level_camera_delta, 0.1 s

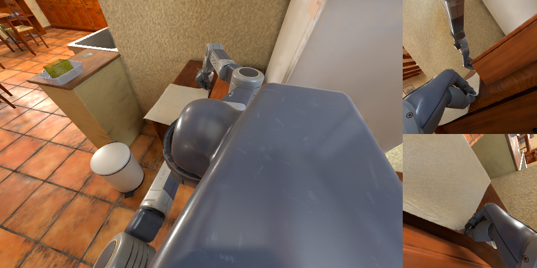R 35 495 771, 40 89 20, -87 30 39, 0, tips 13 39 126, 19 54 126, 1 50 127, -12 47 122, -28 48 109. L -23 509 494, 12 76 64, -8 65 -75, 0, tips 13 -40 125, 22 -49 125, 4 -52 126, -13 -47 122, -27 -49 110. Camera 535, 0 77 64, 100 0 0

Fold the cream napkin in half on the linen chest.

R502478500501501503500t505534484i501482492m503488493r500501500l500500500 L499476498510505492500t505470485i497516493m500510495r500499500
